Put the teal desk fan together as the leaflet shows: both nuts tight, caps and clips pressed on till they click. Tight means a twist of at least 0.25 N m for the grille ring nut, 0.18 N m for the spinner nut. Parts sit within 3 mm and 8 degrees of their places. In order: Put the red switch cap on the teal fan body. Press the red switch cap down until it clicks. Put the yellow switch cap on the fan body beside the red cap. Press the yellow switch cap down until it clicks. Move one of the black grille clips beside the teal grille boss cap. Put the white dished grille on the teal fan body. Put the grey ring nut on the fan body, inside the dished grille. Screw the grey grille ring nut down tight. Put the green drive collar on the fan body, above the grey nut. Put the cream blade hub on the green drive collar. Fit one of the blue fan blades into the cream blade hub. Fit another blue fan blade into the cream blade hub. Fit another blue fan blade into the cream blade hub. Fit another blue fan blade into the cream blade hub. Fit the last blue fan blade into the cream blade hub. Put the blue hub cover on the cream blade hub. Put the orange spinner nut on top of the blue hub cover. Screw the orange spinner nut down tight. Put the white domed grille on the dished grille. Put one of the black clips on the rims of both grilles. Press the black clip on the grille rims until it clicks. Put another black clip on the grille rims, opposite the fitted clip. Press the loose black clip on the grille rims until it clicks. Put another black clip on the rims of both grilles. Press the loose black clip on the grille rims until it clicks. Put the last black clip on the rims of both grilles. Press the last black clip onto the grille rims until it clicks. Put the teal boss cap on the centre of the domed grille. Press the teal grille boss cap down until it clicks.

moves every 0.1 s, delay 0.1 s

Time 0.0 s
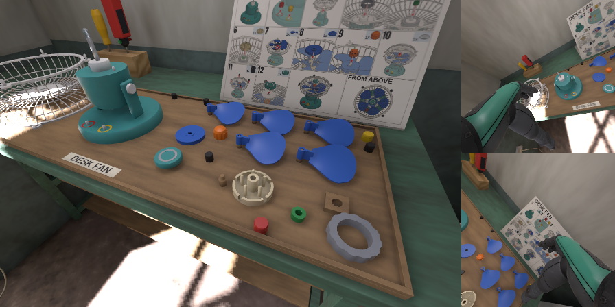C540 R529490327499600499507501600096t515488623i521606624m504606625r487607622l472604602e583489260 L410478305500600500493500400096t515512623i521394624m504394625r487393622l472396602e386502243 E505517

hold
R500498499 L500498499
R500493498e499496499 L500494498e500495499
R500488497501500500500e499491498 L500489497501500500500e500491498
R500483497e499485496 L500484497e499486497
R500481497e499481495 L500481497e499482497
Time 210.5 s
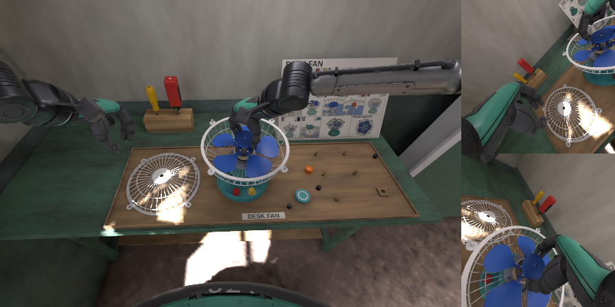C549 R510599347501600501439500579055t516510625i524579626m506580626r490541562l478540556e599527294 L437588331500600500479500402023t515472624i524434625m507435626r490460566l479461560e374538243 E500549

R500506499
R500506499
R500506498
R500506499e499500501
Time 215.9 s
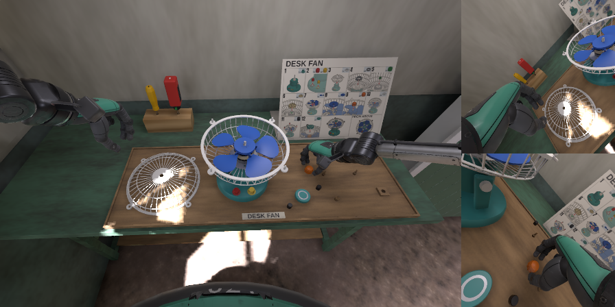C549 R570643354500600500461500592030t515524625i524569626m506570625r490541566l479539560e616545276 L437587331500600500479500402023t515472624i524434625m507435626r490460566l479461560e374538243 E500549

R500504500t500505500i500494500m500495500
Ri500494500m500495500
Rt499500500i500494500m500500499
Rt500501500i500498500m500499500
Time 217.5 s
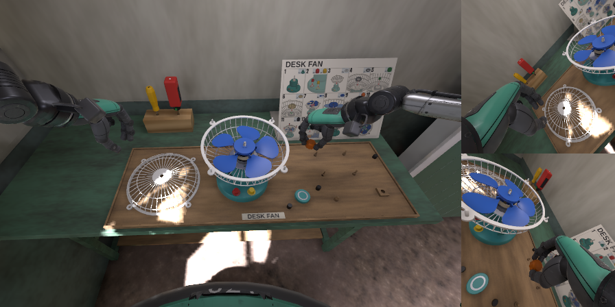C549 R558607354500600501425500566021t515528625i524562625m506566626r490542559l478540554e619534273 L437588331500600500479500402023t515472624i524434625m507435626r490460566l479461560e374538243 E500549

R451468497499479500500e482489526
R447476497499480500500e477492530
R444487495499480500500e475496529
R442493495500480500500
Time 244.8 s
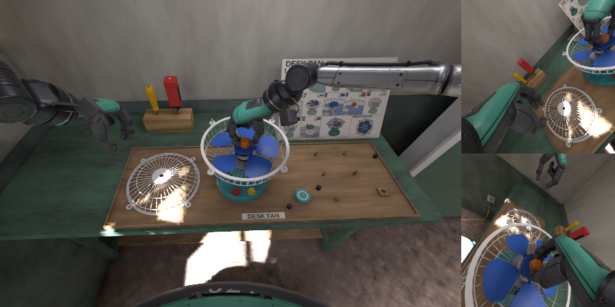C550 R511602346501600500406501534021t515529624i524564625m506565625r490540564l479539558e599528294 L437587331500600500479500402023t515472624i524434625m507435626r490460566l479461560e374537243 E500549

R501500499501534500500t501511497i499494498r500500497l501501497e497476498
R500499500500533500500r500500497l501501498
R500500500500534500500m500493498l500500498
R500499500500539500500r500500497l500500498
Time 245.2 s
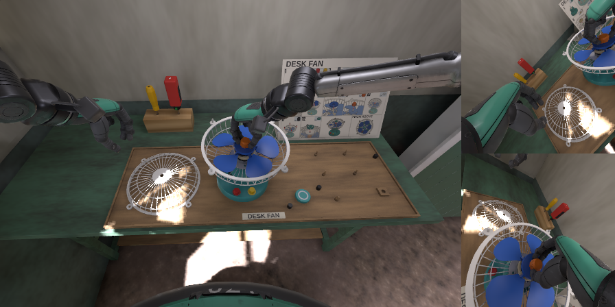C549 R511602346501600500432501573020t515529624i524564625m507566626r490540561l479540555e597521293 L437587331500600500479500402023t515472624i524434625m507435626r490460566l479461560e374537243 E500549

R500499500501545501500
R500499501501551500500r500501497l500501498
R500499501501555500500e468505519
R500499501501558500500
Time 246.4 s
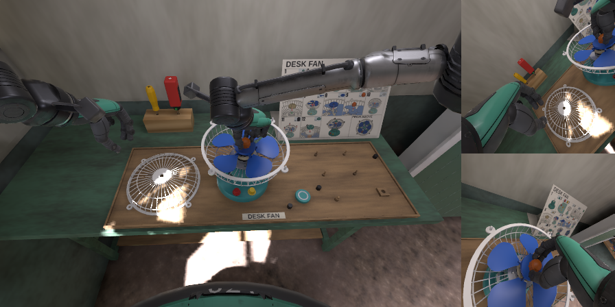C549 R511602347500600500541500591024t516526625i524565625m507566626r490542557l478541552e578526303 L437588331500600500479500402023t515472624i524434625m507435626r490460566l479461560e374538243 E500549

R500501499499440500500t499498500i500503500m500503500
R500501499499442500500t499497500i500503500m500503500e543495478
R500500499500445500500t499498500r500500502l501498502
R500500498500449501500i500502500r500500504l500499503e521489485
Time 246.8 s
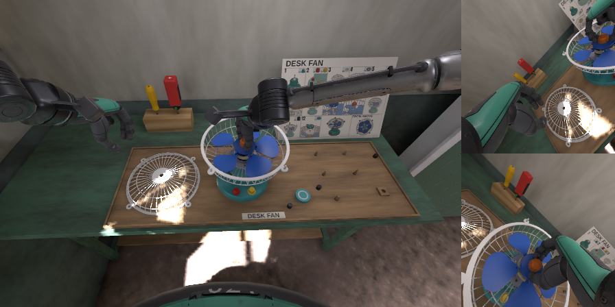C550 R511602346501600500462501593030t515524625i524569626m507569626r490542558l479541552e595523296 L437587331500600500479500402023t515472624i524434625m507435626r490460566l479461560e374537243 E500549

R501500499499456501500r500499503l500499503
R501499500499463501500r500500502l500499506
R500500500500467501500r500500502
R499500501500468501500t500507500i500495500m500494500r500499505e506520500
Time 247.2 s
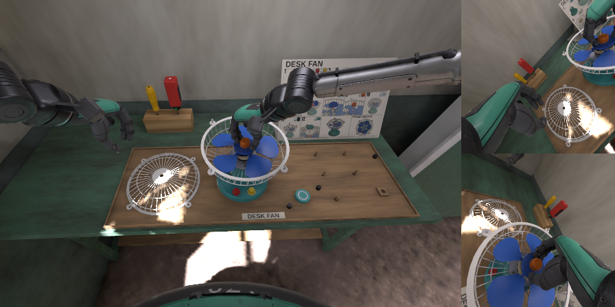C549 R511602346501600500419501559031t515523625i524570625m507570626r490541562l478539558e597521294 L437588331500600500479500402023t515472624i524434625m507435626r490460566l479461560e374538243 E500549

R499499501500466501500e507539501
R500499500499464501500t500507500i500494500m500493500e504547502
R501500500500466501500t500501499i500494500m500498499e498542503
R500500500500478501500i500494500
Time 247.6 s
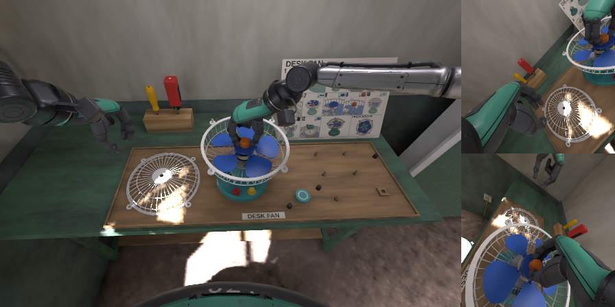C549 R511602346500600500401500515022t516528625i524564626m507566627r490540566l478539559e598536294 L437587331500600500479500402023t515472624i524434625m507435626r490460566l479461560e374537243 E500549

Rt499507498i499498499m499495498
Rt500513497i499498498m499494498r500501498l501500498
Rr500500497
R500499500500503500500l501501497
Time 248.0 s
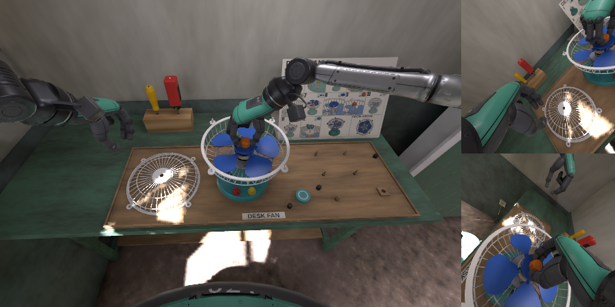C549 R511602346500600500400500508020t516528625i524563625m506565626r490540564l479539558e598538295 L437587331500600500479500402023t515472624i524434625m507435626r490460566l479461560e374537243 E500549

R500500501500516500500i499497499m500494498r500500497
R500500501500530499500t499510498r500500497l501500498e510480493
R500499500501537499500l500500498
R500499500501537500500t499511497i499496499r500500497l500500498e502471497
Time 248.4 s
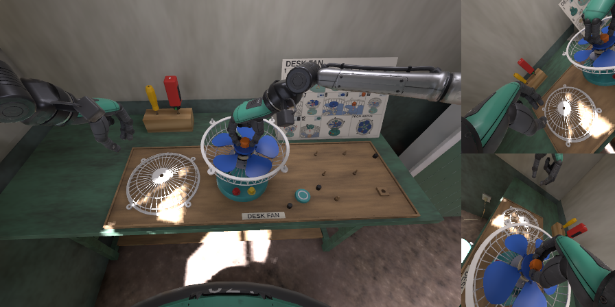C549 R511602346501600500409501541020t516529625i524564625m506565626r490540561l479540555e600532293 L437587331500600500479500402023t515472624i524434625m507435626r490460566l479461560e374537243 E500549

R501500500500537501500t500512497i499495499m500492497l500500498
R501500501500537501500t500513496r500501497l500501498
R501500501500541500500i499494499m500491497l500501498e492497506
R501499501501546500500r500501498l500501498
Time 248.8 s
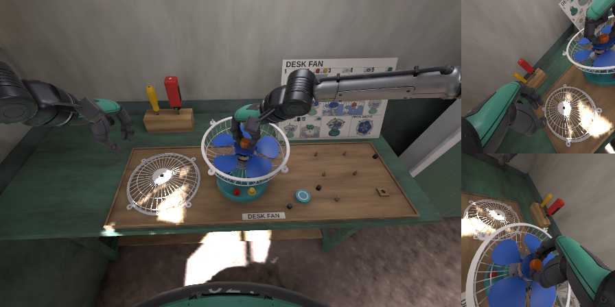C549 R511602346500600499442501581020t516530624i524564625m506566626r490541558l478541553e599527294 L437588331500600500479500402023t515472624i524434625m507435626r490460566l479461560e375538243 E500549

R501499501501552500500t500512497r500501499e475504516
R501499501501556500500
R501499501501559500500e458503522
R501499501500560500500r499501499l500501499
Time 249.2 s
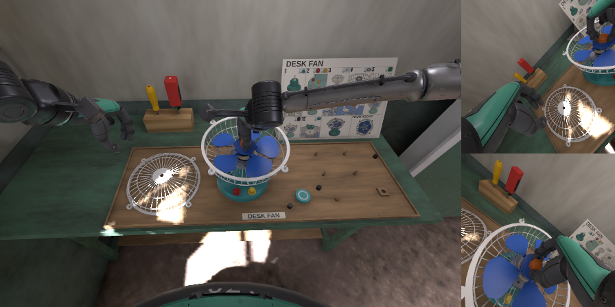C549 R511602346499600500514500599020t516529625i524563626m507565626r490541557l478541551e587529301 L437588331500600500479500402023t515472624i524434625m507435626r490460566l479461560e375538243 E500549

R501499500500560499500
R501499500500559499500e452514514
R501498499500538499500t500508498i499497499m500496498
R501498499500494499500t500501500i500499500m500499500l500499500
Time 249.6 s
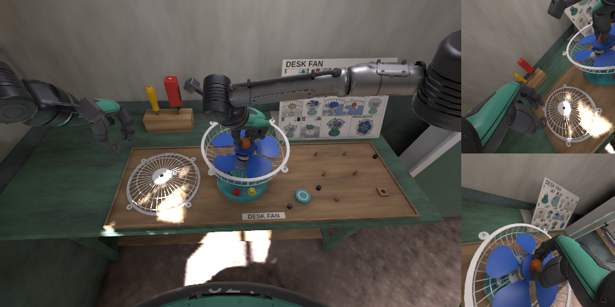C550 R511602346500600500578500563020t515529625i524563625m507565626r490542556l478542551e570534306 L437588331500600500479500402023t515472624i524434625m507435626r490460566l479461560e375538243 E500549

R502499498500458500500t500499500i500501500m500501500r501500501
R502499498500443500500t500498500i500502500m500501500e546486486
R502499498500440500500t499498500i500502500m500502500
R500500499500439500500t500498500i500502500m500503500e548490478
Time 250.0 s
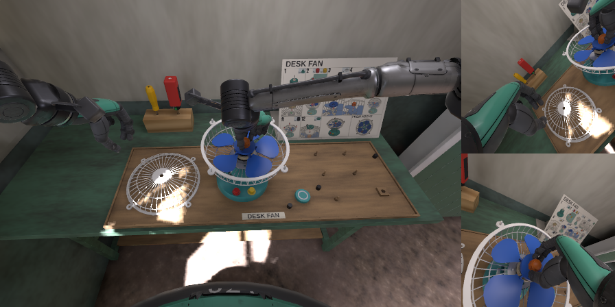C549 R511602346501600500521500598025t516526625i524566626m507567626r491542557l478541551e584529302 L437587331500600500479500402023t515472624i524434625m507435626r490460566l479461560e374537243 E500549

R499500499500441500500t499496499i500505499m500505499r500499502l501499502
R499500499499444500500t499498499m500503499r500497503l501499505e532492481
R500500499499448500500i500503500r499498506l501499504e521487484
R501499500500455501500
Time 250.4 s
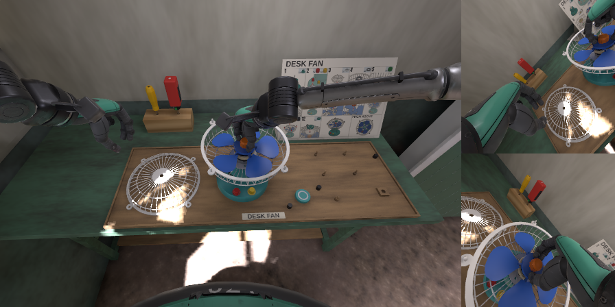C549 R511603346502600499446502584032t515523624i524570625m507570625r490540560l478540555e597526294 L437588331500600500479500402023t515472624i524434625m507435626r490460566l479461560e374538243 E500549

R501500500500461502500r500500503l500500503
R500498501500464502500t500501500i500499500m500499500r500501504l500499505
R500499502500464501500t500505500i500494500m500495500e505520499
R500499501500463501500t500504500e500534503
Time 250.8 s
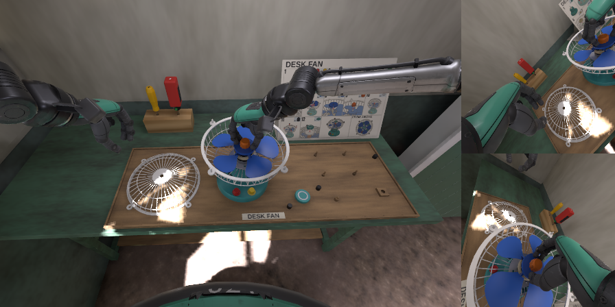C549 R511602346501600501411501546029t515525624i524569626m507569625r490540565l478539559e599528293 L437588331500600500479500402023t515472624i524434625m507435626r490460566l479461560e374538243 E500549

R500500500499462501500t500504500i500494500m500495500r500500501
R500498500500480501500t500503500i500494500m500499500
R500501499500509500500t500501500i499498499m500498499e503491498
R501500499501530500500t500506499i499497499m500497499r500500498l501501498
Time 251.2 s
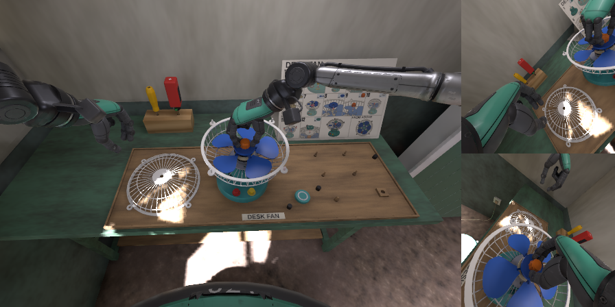C549 R511602346500600500403500523023t515527624i524564626m507566626r490540566l478539560e599534294 L437588331500600500479500402023t515472624i524434625m507435626r490460566l479461560e374538243 E500549

R501500500501536500500t501510497i499496498m500495498r500500497e502471496
R501499500500536500500t501510497i499495498m499494498l501501497e496470499
R501499500500535500500r500500497l501500497
R501500500500535500500i499494499m499493498r500500497
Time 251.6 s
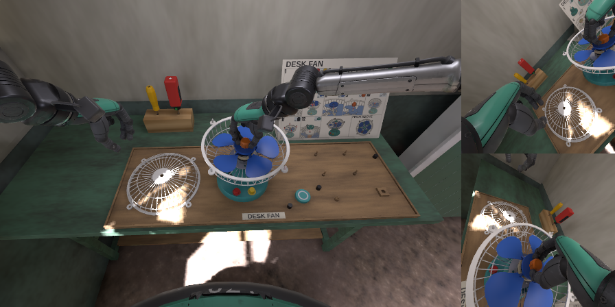C549 R511602346500600500425501566021t515529624i524564625m506566626r490540563l479540557e599523293 L437588331500600500479500402023t515472624i524434625m507435626r490460566l479461560e375538243 E500549

R501499500501540500500t501508498r500500497l500500498
R500498501501546500500r500500497l500500498e484503511
R500498501501552500500
R500499501501556500500t501506499i499495499m500495498r500501497l500501498e464501520
